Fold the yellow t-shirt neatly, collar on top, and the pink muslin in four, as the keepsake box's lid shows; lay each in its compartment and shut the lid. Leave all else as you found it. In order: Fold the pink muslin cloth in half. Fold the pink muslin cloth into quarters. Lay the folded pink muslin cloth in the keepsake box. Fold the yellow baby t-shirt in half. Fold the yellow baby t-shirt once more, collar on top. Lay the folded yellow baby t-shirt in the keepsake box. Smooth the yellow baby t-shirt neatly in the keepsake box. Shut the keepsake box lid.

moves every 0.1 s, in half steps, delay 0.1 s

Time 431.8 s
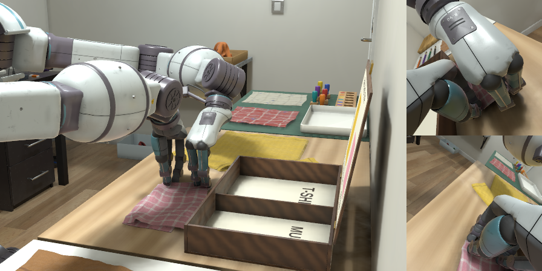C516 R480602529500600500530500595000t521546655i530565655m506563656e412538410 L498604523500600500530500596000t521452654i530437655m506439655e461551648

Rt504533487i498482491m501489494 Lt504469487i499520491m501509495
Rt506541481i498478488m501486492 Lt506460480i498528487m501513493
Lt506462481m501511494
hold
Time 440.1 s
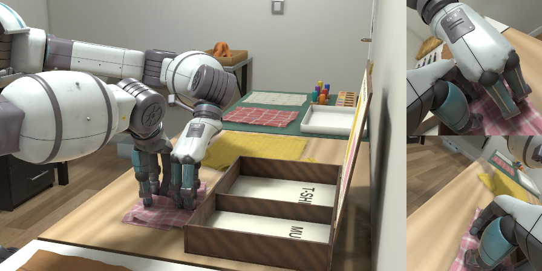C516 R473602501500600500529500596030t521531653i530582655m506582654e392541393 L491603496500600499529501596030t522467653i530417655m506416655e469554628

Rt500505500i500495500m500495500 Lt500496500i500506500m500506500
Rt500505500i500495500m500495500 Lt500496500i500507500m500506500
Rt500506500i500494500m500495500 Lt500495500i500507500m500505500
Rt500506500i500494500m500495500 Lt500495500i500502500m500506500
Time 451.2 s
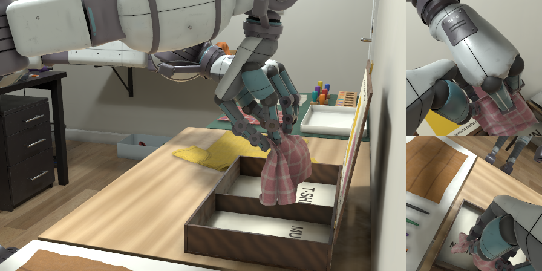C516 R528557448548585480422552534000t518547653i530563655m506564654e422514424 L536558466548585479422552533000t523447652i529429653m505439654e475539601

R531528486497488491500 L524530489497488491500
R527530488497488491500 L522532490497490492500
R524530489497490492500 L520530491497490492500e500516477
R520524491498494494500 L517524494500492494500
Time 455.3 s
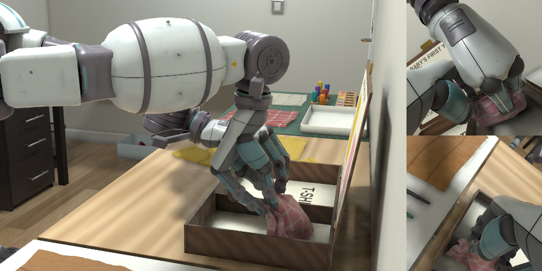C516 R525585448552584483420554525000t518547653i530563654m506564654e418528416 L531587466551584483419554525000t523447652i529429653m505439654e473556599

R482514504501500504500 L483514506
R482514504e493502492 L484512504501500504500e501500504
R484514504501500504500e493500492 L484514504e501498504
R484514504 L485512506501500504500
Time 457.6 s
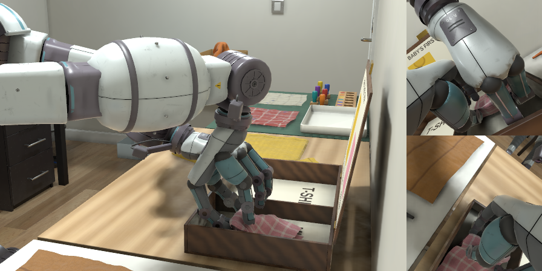C516 R515594451546587485417549526028t522534653i530583654m506581654e414532412 L521595469546587485417549526027t521466653i530418655m506419654e472560601

R498500501t500501500i500498500 Li500501500
hold
Rt500501500
hold
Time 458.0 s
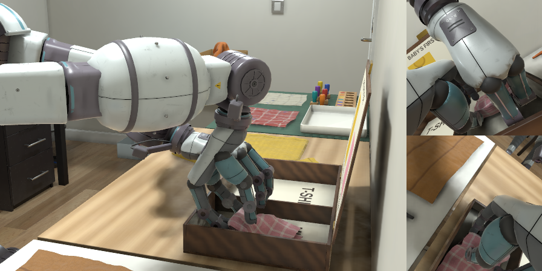C516 R515594451546587485417549526027t521535653i530582654m506581654e414532412 L521595469546587485417549526026t521465653i530419655m506418654e472560601

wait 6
R498486501501498502500t500496500i500503501m500504501 L496486501499498503500t500504500i500496499m500496500
R494470502t500492500i500507501m500507501 L492470503t500507500i500492499m500493500e504478500
R491454503501500504500i500507500m500508500 L489454504501500504500t500508500i500492500m500493500
R486450503502502506500m500505500 L488450507502500506500t500505500
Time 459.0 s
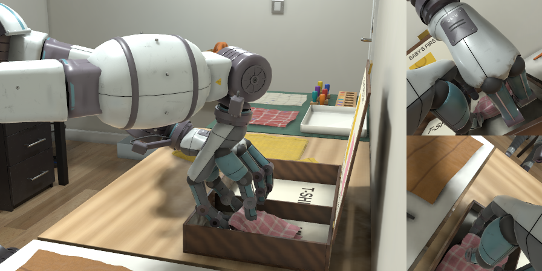C516 R515591451546588486416548526033t521531653i530585655m506585655e414530412 L520592469545588485416548525032t521468653i530416654m506415654e473558601

R486454503505512507500e497478499 L488454507502502506500
R486464503507522506500e497482497 L489464510503504508500
R485470501507530508500e494488496 L490468514503504508500
R485470499507532508500e497490497 L491468516503504508500
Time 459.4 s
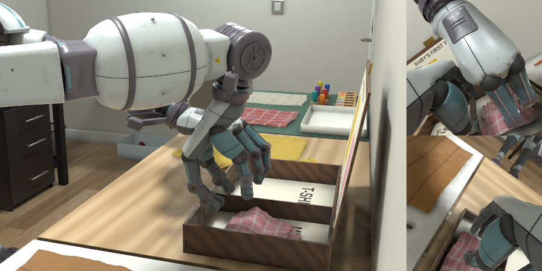C516 R511581452540590485417543536042t521527653i530589654m506590655e413526411 L517582472541590486414543528042t521473653i530411655m506411654e474552604

R484472497507534508500 L492474520503506508500
R483476495507534508500 L496476525503506508500
R485480495507534508500 L498480529503504508500
R485480495507532506500 L498480529503504508500e498480530
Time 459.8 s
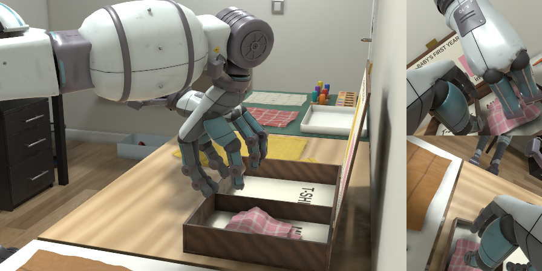C516 R507576451531593480427536558042t521527653i530589654m506590655e412525410 L516577476536592487413538532042t521473653i530411655m506411654e474548609

R485482493507532506500 L498482530503506508500e497478533
R484482491507534508500 L499482532503506508500
R484484491507534508500 L500484534503504508500
R485488495507534506500 L500486534503504508500
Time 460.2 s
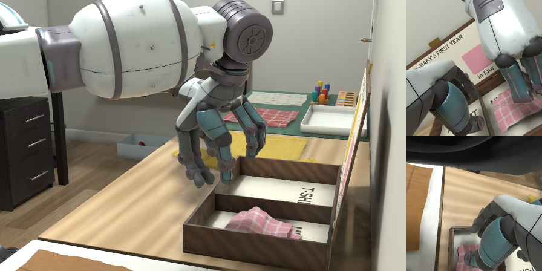C516 R504572449522595479440531574042t521527653i530589654m506590655e410525408 L515574482531594487413534535042t521473653i530411655m506411654e473545614

R485490495507532506500e483496483 L500488536503504508500
R486490497507532508500e484494485 L500488534503506508500
R485490499507534508500 L498488535503506508500
R485490501507534506500 L497490533502504506500e492484535
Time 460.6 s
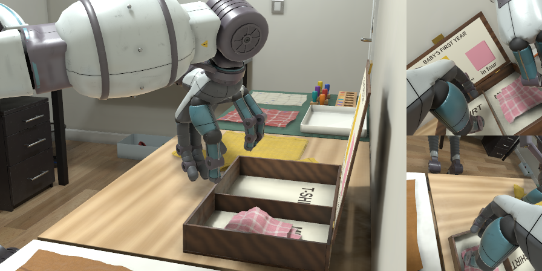C516 R500569449511597479460523589042t521527653i530589654m506590655e405524404 L515571490525596488412528539042t521473653i530411655m506411654e472543623

R484494502507534502500 L497494533503500508500
R484494504506534500500 L497492533503500508500
R484496504506534498500 L497492533503500508500
R484494504506534498500 L498492535503498508500
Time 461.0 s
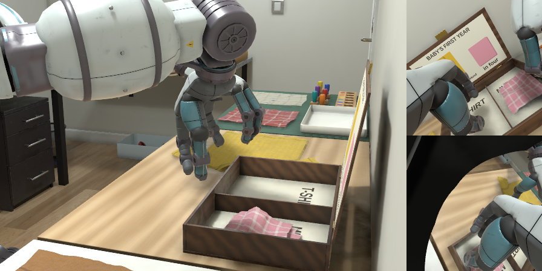C516 R496568449504598482484519597042t521527653i530589654m506590655e399525398 L514569497521597490412523541042t521473653i530411655m506411654e470541629

R482494504508534497500e461502470 L498494535503498508500
R483494506508534497500e462500471 L498492535504498505500
R483494506506534498500e462500473 L498494535504498505500
R483496506506534498500e461498474 L499492537503498508500e490486529
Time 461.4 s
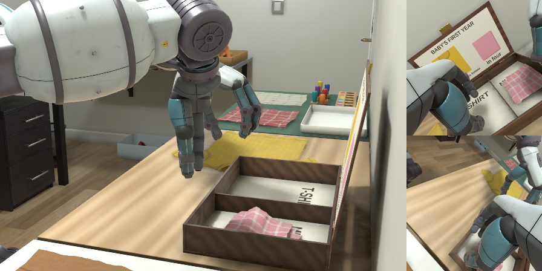C516 R493567450502599485505515599042t521527653i530589654m506590655e393525394 L513568504517598492410519540042t521473653i530411655m506411654e469540633

R485496506508534497500e459496475 L499494539503500508500
R483494506508534497500 L499494537503500508500
R481498507506534498500 L499498537503498508500
R484498508506534498500 L499496539503498508500
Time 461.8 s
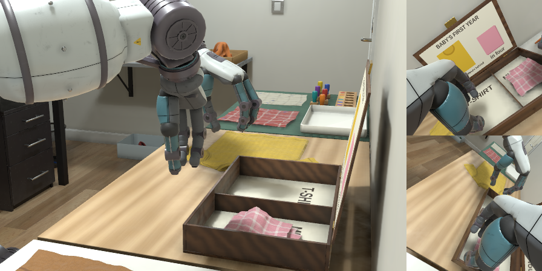C516 R490566452500599489530511595042t521527653i530589654m506590655e385525389 L513567512512599494409514540042t521473653i530411655m506411654e466538639

R486498507508534497500 L500496540505498507500
R484496510508534497500 L498496541504498505500
R483496511506534498500 L498496541502498506500
R483496511506534498500e464490483 L499496543503498508500
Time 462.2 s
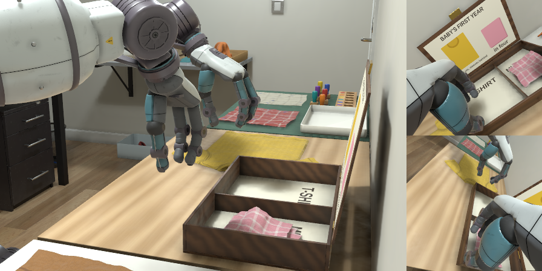C516 R486565454499600493553506585042t521527653i530589654m506590655e377525384 L513566520508600496408509539042t521473653i530411655m506411654e464537645

R483498513506534498500e467488485 L499498543503500508500e484488531
R485498512506534498500e467494486 L501498542503500508500
R486496514506530498500e475494490 L501494538502498506500
R485502512506528498500e478496491 L499502537504498505500
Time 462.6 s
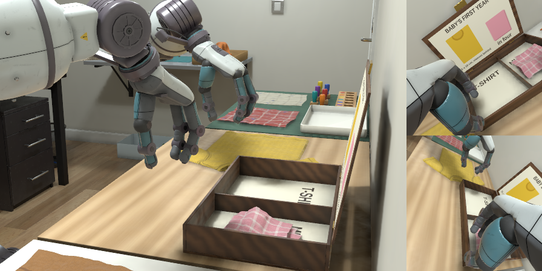C516 R483565457499600497573503569042t521527653i530589654m506590655e370523382 L512565529503600498408504538042t521473653i530411655m506411654e461535652

R491500510504522499500e483496494 L500500530503500503500
R494500507502516499500e488494496 L501498521501500504500
R495498504502510499500 L500498511
R496504501 L500504504
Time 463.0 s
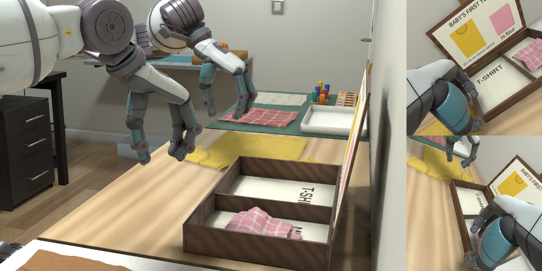C516 R481565459500600500584500555042t521527653i530589654m506590655e366522380 L512565536500600499407500538042t521473653i530411655m506411654e458535656

hold
hold
hold
B501502500
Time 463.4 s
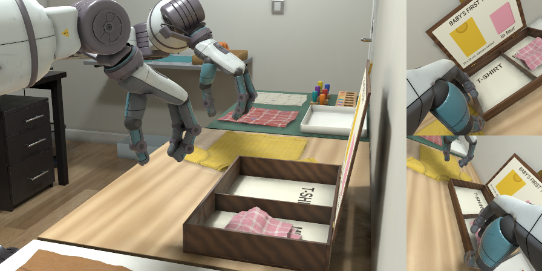C516 R481565459500600501584500554042t521527653i530589654m506590655e366522380 L512565536500600499407500538042t521473653i530411655m506411654e458535656

B502506500
B503511500
B504516500
B505521500
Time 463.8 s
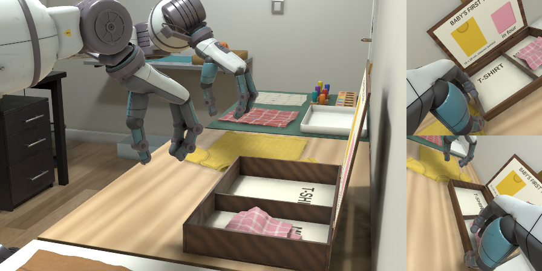C516 R482565461500600501584500554042t521527653i530589654m506590655e368522384 L514565538500600500407500538042t521473653i530411655m506411654e460535660

B505525500
B506528500
B507531499
B508534499
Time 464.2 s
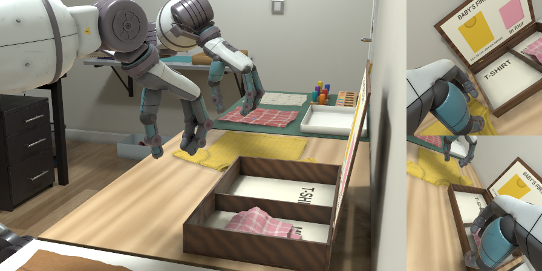C516 R488565471500600501584500554042t521527653i530589654m506590655e374522394 L519565548500600499407500538042t521473653i530411655m506411654e466535670

B509536499
B509538500
B509539500
B509539500
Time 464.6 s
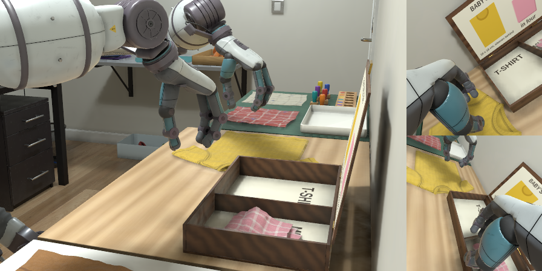C516 R494565483500600501584500554042t521527653i530589654m506590655e380522404 L526565559500600499407500538042t521473653i530411655m506411654e472535680

B510539500
B510538500
B509537499
B508535499
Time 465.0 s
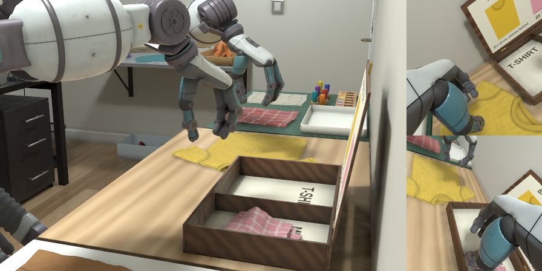C516 R503565497500600501584500554042t521527653i530589654m506590655e389522418 L535565574500600499407500538042t521473653i530411655m506411654e481535694

B507532500
B507529500
B506525500
B505522499
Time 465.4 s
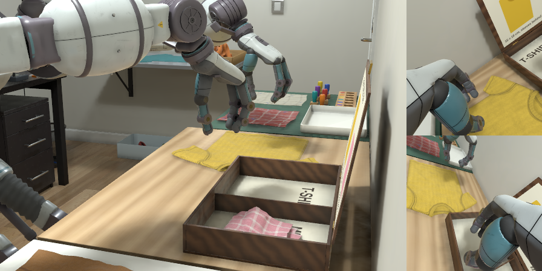C516 R511565511500600501584500554042t521527653i530589654m506590655e397522433 L543565587500600499408500538042t521473653i530411655m506411654e490535709

B504518500
B503513500
B502508500
hold
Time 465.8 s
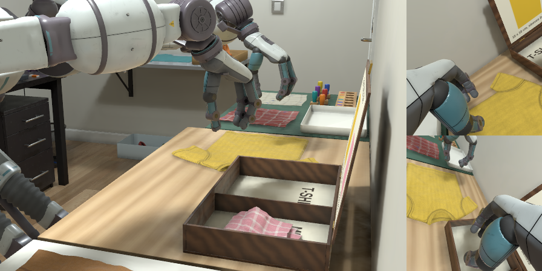C516 R514565516500600500584500554042t521527653i530589654m506590655e399522437 L546565593500600499408500538042t521473653i530411655m506411654e492535713

hold
hold
hold
hold
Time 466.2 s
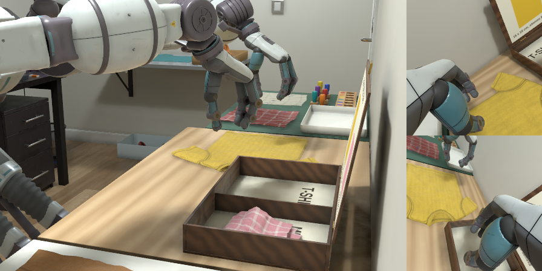C516 R514565516500600501584500554042t521527653i530589654m506590655e400522438 L546565593500600499408500538042t521473653i530411655m506411654e493535714

R506500511500504500500 L505504507t500501500i500499500m500499500
R512502521500510500500t500499500i500501500 L509506514
R518504532500514500500 L514508520
R523504540500518500500 L518512525500498500500
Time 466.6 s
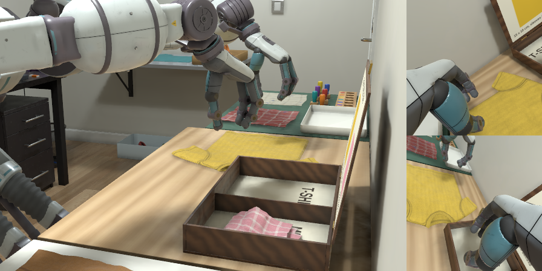C516 R516565519500600501587500550043t521527653i530590654m506590655e403521439 L547566595500600499408500538043t521474653i530410655m506410654e492535715

R527506545500520500500 L519516527
R528510547497522499500e547484523 L519518529500498500500
R528514547497524499500e548484525 L522520530
R528516547499524498500e548486527 L522520530500498500500
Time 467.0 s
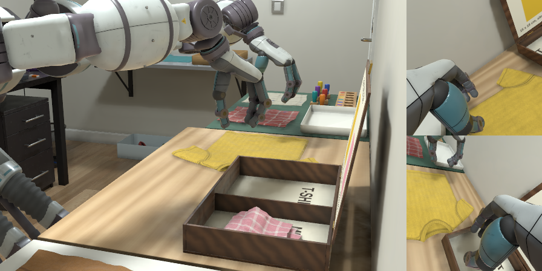C516 R521567527500600501592500538043t521526653i530590654m506590655e410520443 L551569600500600500407500537043t521474653i530410655m506410654e490537718

R529518545500524500500e548492527 L519520527
R528520541500524500500 L518524525500498500500
R529520538499524498500 L518526525
R529522538497524499500 L518526525502498499500
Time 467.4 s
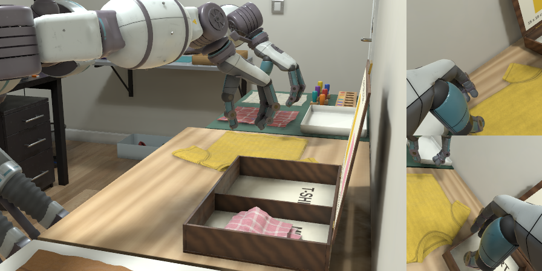C516 R528571537500600501598500519043t521526653i530590654m506590655e423518450 L556574606500600499407500536043t521474653i530410655m506410654e487539722

R526524537498524501500 L517524524
R528524536500524500500 L518524521500498500500e488502515
R530526534499524498500 L518528521
R530528534499524498500 L516528522
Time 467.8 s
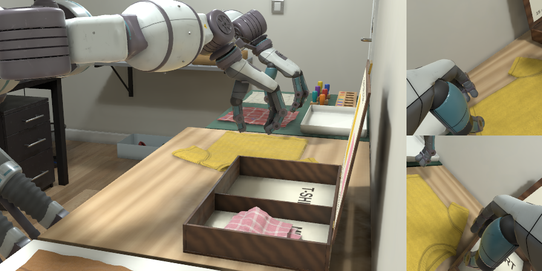C516 R534575545499600500600501501043t521526653i530590654m506590655e433518457 L559579611500600500406500535044t521474653i530410655m506410654e485540725

R531534533497524499500 L516532522499498498500
R535536532498522501500e551506545 L518530521
R533542531500522500500 L518534519
R529544526499522498500 L515536518
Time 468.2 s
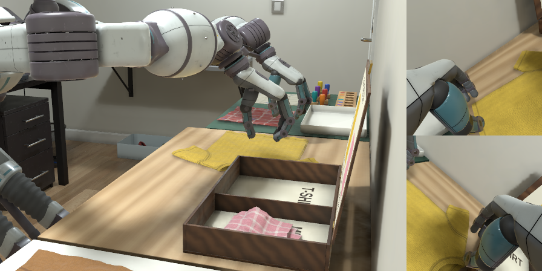C516 R540582551499600500599501487043t521526653i530590654m506590655e441520464 L563585615500600500406500534044t521474653i530410655m506410654e484542726

R523546521499522498500 L511536513500498500500
R516546515499522498500 L508538510e498506501
R509546507500516500500 L504540505
R503542503500508500500e510514511 L503540501
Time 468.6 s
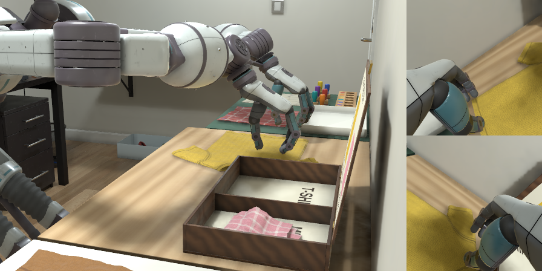C516 R545592556500600500595500469043t521526653i530590654m506590655e450526472 L565594618500600500406500533044t521474653i530410655m506410654e482545727

R499534498 L500534500
R500526500 L500526500
R500516500 L498516501
hold
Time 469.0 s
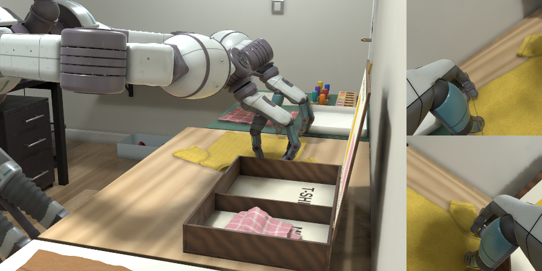C516 R545599556500600500594500467043t521526653i530590654m506590655e450529473 L565600618500600500406500533044t521474653i530410655m506410654e482547728

L500500500
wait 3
L500502500
R500504500 L500504500
R500506500 L500506500
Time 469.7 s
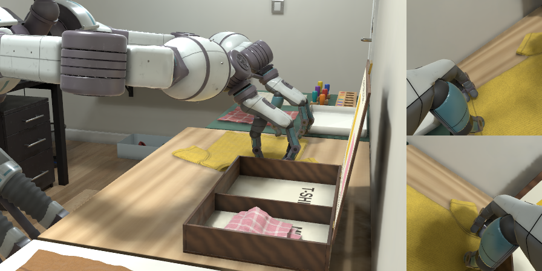C516 R546599556500600500594500467043t521526653i530590654m506590655e450529473 L565601618500600500406500533044t521474653i530410655m506410654e482547728

R500508500 L500506500
R500508500 L500508500
R498508501 L500508500
R500508500 L500508500
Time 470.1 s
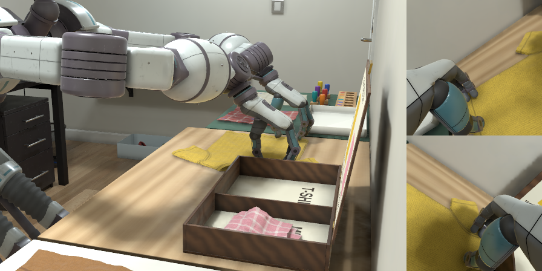C516 R546601556500600500594500467043t521526653i530590654m506590655e451530473 L565602618500600500406500533044t521474653i530410655m506410654e482548728

R500508500 L500506500
R500508500 L500506500
R500506500 L500506500
R500508500m500501500 L500508500
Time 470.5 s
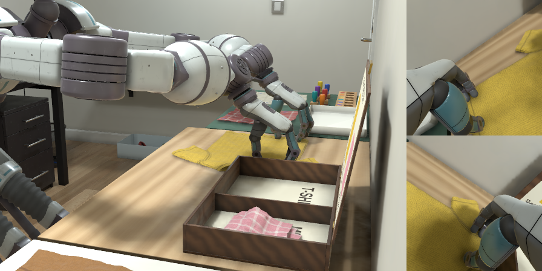C516 R545602556500600500594500467043t521526653i530590654m506589655e451530473 L565603618500600500406500533044t521474653i530410655m506410654e482548727

L500508500
L500508500
Rm500501500
hold
Rt500499500m500502500 Lt501501501m500499501
Ri500500501
Rt500504500i500497500m500497500 Lt501497500i500504500m500503500
R500508500t500505500i500495500m500496500 Lt501495500i500505500m500505500
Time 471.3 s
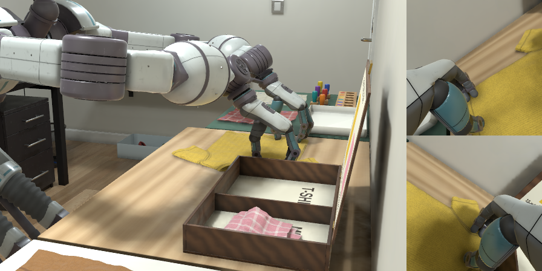C516 R545602556500600500594500467044t521526653i530590655m506591654e451531473 L565604618500600500406500533043t521474653i530410655m506410655e482548727

Rt500505500i500494500 Lt500495500i500505500m500505500
Rt500505500m500496500 Lt500495500i500505500m500505500
Rt500505500i500495500m500496500 Lt500495500i500505500m500505500
Rt500505500i500494500m500496501 Lt500495500i500505500m500505500
